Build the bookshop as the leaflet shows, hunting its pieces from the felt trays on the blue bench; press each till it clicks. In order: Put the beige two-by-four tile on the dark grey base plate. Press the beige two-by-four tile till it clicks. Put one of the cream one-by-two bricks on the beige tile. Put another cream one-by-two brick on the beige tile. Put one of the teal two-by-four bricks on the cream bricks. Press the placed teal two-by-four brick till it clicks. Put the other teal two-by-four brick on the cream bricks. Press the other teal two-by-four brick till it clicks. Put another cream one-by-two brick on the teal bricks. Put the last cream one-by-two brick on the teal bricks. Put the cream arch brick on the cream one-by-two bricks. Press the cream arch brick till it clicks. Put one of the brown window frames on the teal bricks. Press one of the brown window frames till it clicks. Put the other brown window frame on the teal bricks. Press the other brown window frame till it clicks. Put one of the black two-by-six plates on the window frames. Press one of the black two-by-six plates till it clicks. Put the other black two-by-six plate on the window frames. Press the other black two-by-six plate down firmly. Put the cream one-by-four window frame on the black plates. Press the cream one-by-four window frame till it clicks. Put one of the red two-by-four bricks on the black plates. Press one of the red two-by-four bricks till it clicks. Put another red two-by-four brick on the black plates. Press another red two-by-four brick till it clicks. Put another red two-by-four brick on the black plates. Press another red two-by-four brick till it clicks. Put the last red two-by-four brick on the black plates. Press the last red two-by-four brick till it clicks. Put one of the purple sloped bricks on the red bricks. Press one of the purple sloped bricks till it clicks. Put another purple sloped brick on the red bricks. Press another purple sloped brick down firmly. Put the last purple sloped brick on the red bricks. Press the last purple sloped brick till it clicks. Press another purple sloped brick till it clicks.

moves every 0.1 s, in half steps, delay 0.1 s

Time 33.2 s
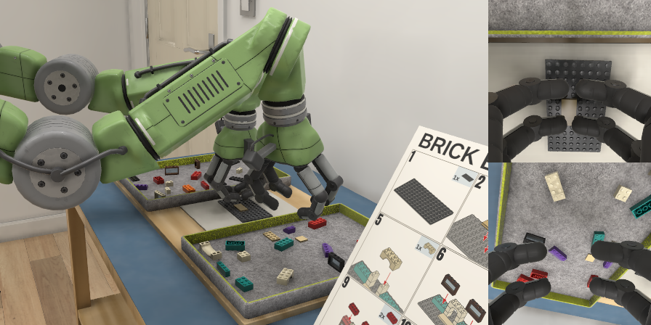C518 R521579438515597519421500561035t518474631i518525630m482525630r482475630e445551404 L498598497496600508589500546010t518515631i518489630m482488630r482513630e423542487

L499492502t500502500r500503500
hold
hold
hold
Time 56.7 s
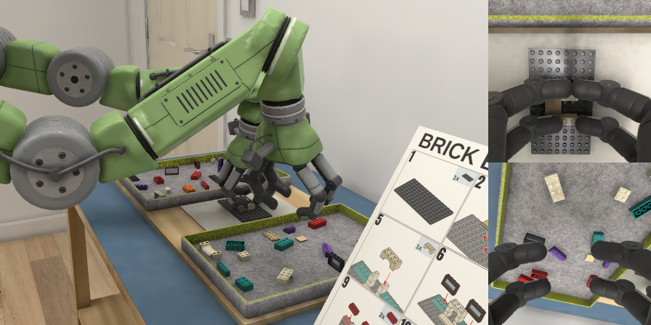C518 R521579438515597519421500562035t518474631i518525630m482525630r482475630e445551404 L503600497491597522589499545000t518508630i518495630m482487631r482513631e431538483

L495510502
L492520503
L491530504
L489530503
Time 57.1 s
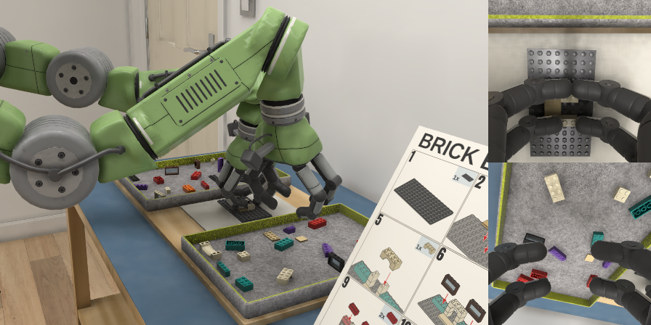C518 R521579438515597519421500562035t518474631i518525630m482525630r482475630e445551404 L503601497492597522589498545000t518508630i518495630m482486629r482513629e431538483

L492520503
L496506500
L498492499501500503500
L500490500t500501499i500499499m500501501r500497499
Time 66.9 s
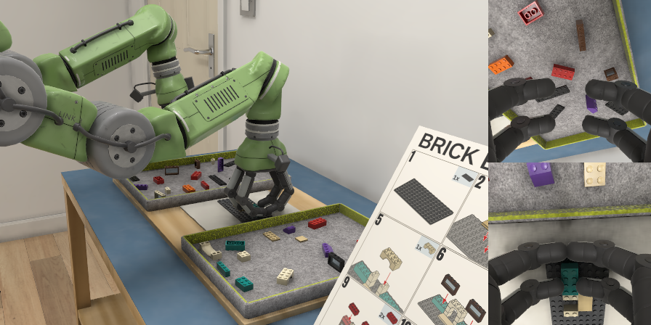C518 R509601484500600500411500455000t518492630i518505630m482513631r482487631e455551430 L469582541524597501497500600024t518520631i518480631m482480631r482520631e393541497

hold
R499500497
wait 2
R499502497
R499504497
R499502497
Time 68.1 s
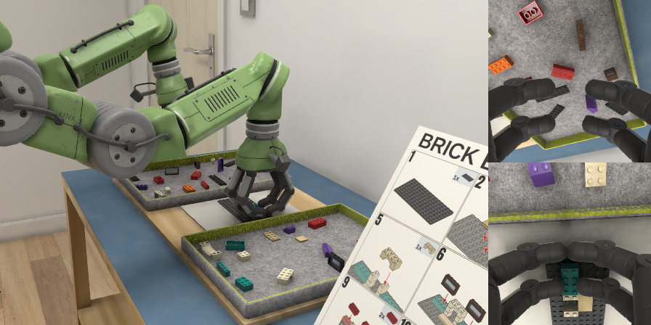C518 R510601484500600500411500455000t518490630i518506630m482513630r482487630e455551430 L469582541524597501497500600024t518520631i518480631m482480631r482520631e393541497

Rr500497500
Rt500499499i500503500
Rt500501500
Rt500501500
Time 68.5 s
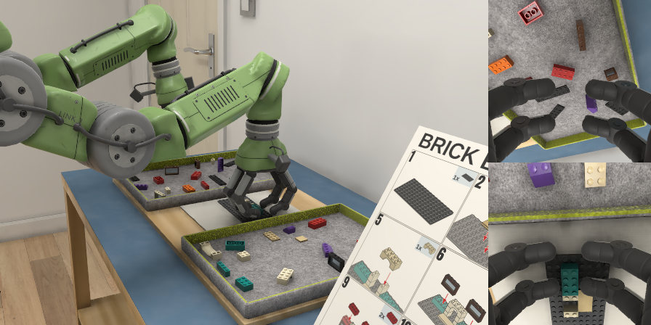C518 R510601483500600500411500455020t518482630i518518630m482517631r482483630e455551430 L469582541524597501497500600024t518520631i518480631m482480631r482520631e393541497

R498490499
R498484499t500503500i500498500m500497500r500503500
Rt500505500i500495500m500495500r500505500
R496496498m500495500
Rt500504500i500495500m500495500r500505500
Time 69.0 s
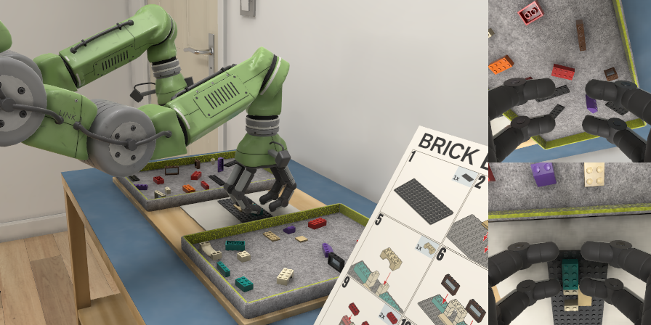C518 R510599484500600500411500455016t518485631i518516630m482515631r482485631e455551431 L469582541524597501497500600024t518520631i518480631m482480631r482520631e393541497

Rt500503500i500495500m500495500r500505500
Rt500503500i500495500m500495500r500505500
R499500497t500503500i500495500m500495500r500505500
R497508496t500504500i500495500m500495500r500505500
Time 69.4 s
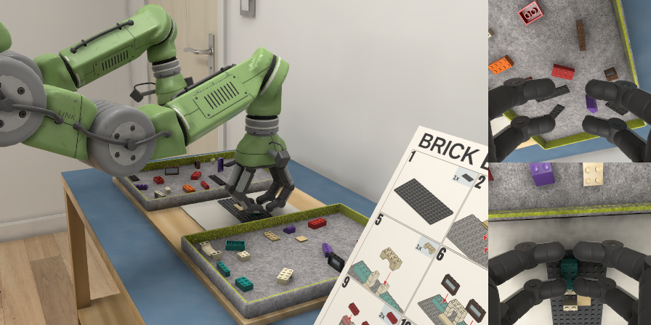C518 R509599484500600500411500455005t518489631i518510630m482509631r482490631e455551431 L469582541524597501497500600024t518520631i518480631m482480631r482520631e393541497

R497518496t500504500i500495500m500496500r500504500
R494532495t500504500
R492544494t500501499i500498499m500497499r500503499
R493544492t500501498i500497498m500496499r500504499
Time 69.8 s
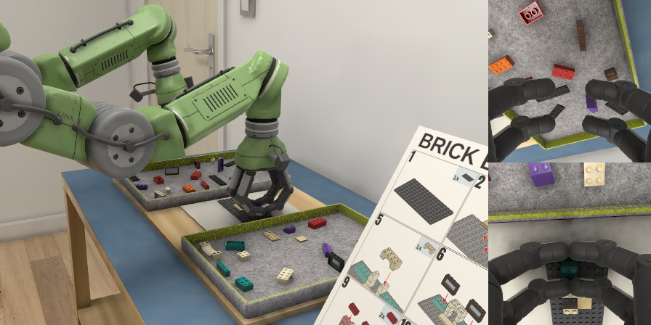C518 R509601484500600501411501455000t518493631i518506631m482506630r482494630e455551430 L469582541524597501497500600024t518520631i518480631m482480631r482520631e393541497

R492536494t500501498
R496512495i500497498
R498488499m500496502
R500474500t500498499i500501499m500501502r500500502
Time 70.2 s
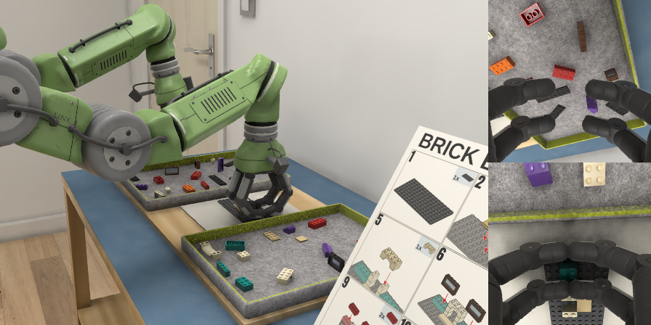C518 R509602483500600502411501455000t518493630i518506630m482505628r482493628e455552430 L469582541524597501497500600024t518520631i518480631m482480631r482520631e394541497

R498466499t500492500i500509500m500509501r500492501
R496468495t500488502i500514501m500514501r500487501
R497474496t500490501m500513501r500487501
R498482499t500494500m500508500r500492500
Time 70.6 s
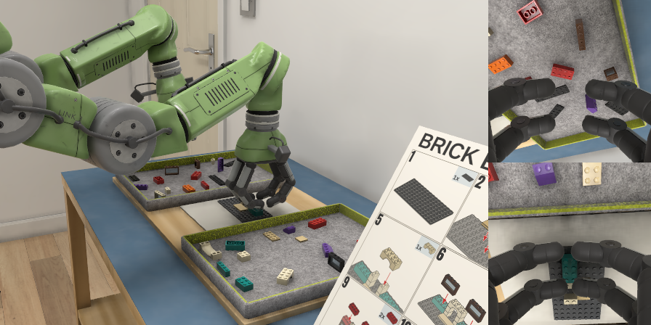C518 R509597484500600500411500455010t518486631i518512630m482512630r482488630e455550431 L469582541524597501497500600024t518520631i518480631m482480631r482520631e393541497

R500490500r500497500
hold
hold
hold
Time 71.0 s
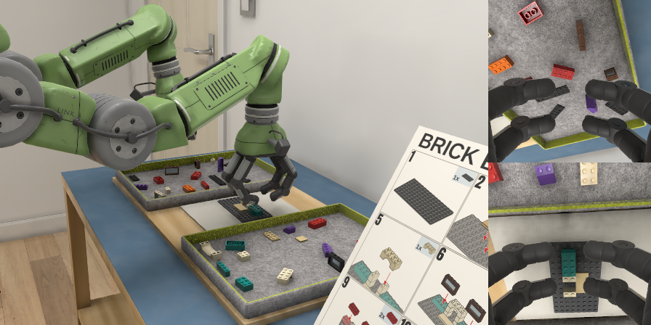C518 R509594484500600500411500455024t518480631i518520631m482520630r482480631e455548431 L469582541524597501497500600024t518520631i518480631m482480631r482520631e393541497

hold
R494492481498506499500t500496500i500505499m500505500r500495500
R489486465496512498500t500492501i500508499m500508500r500492500
R481482441492522498500
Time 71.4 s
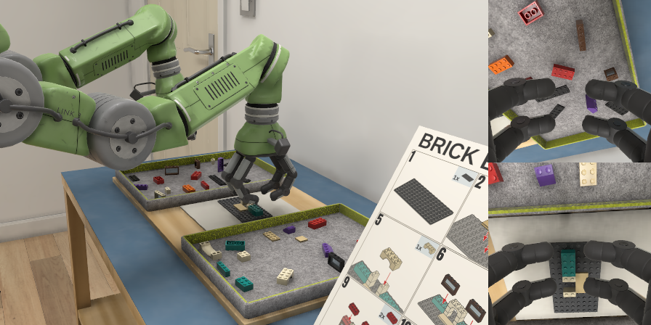C518 R509594483500600499410500456025t518479631i518520631m482521630r482480631e455548430 L469582541524597501497500600024t518520631i518480631m482480631r482520631e393541497

R476482420489530499500t500495500i500505500
R471488404486536497500
R468496396486540497500
R470508401486538497500
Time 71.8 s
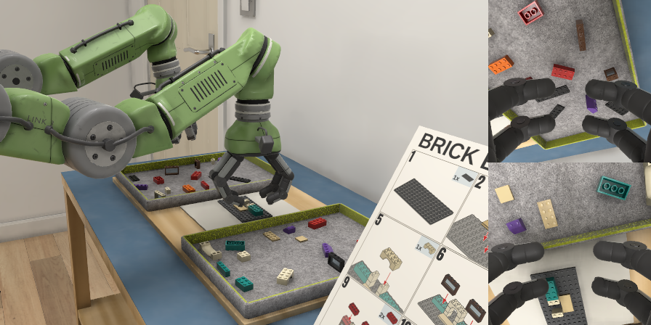C518 R505590468501600493403499474040t518472631i518527630m482528630r482472631e449549422 L469582541524597501497500600024t518520631i518480631m482480631r482520631e393541497

R474514415487532500500
R481518436488524501500
R486514457491518500500
R492508476
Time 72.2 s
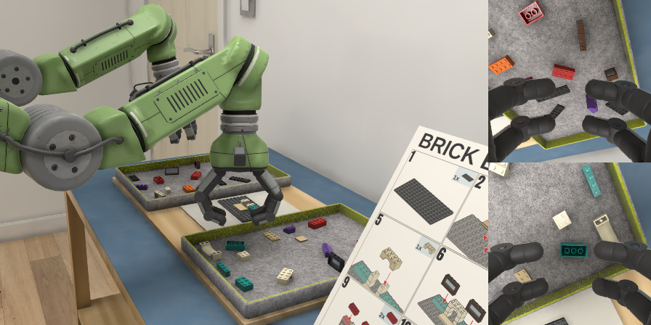C518 R499593450500599485400500497040t518471631i518528630m482528630r482472631e441549413 L469582541524597501497500600024t518520631i518480631m482480631r482520631e393541497

hold
hold
hold
R497518501
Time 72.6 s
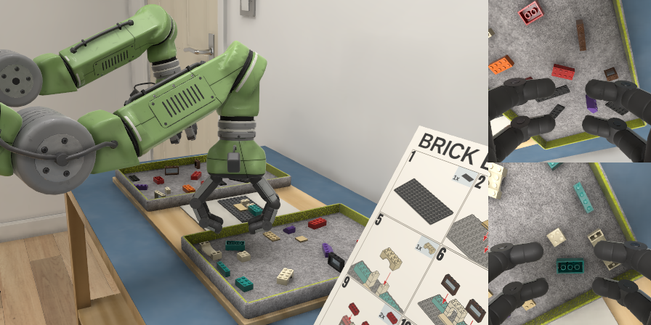C518 R499594447500598483400500501040t518471631i518528630m482528630r482472631e440550412 L469582541524597501497500600024t518520631i518480631m482480631r482520631e394541497

R499534502e498514499
R498538499
R498530499
R498518499
